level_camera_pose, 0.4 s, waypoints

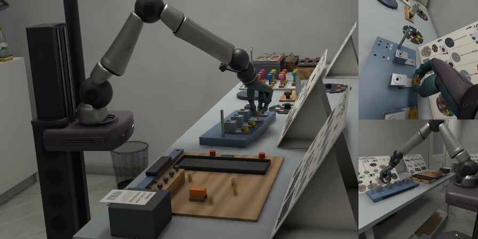R 260 498 1968, 0 100 0, 75 0 66, 17, tips 15 29 124, 24 60 125, 6 61 125, -10 42 56, -22 42 51. Base. Camera 568, -2 25 97, 100 6 0
R565624742500600500575500566017t500500500i500500500m500500500r500500500l500500500 B500500500

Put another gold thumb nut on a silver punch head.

R565624742501600499575500567002t502522493i498490497m500489495r500500501l501499501
